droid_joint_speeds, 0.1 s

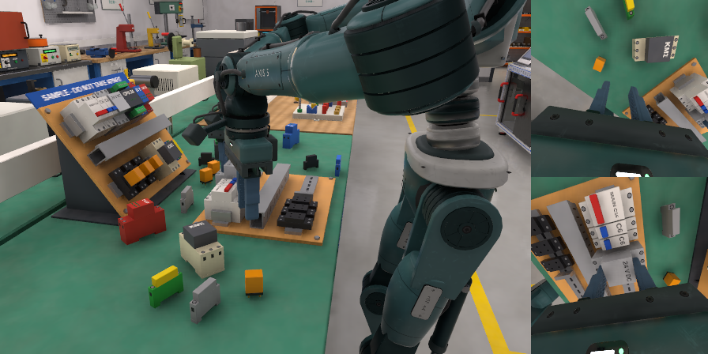R joints 74 7 -99 81 76 -77 -12, 429 32 96, -1 -1 -100, 100 -1 -1, 45. L joints 45 73 -67 126 68 -81 83, 329 296 134, 0 0 -100, 51 -86 0, 34. Torso joints 493. Base. Camera 171 865 420, 21 -91 -37, -98 -22 0

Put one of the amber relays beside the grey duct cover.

[-0.04, -0.02, -0.02, -0.07, -0.02, 0.04, -0.04, 0.68, -0.34, 0.33, -0.20, -0.26, -0.12, 0.65, -1.03, 0.69, 0.000, 0.000, 0.000, 0.00]
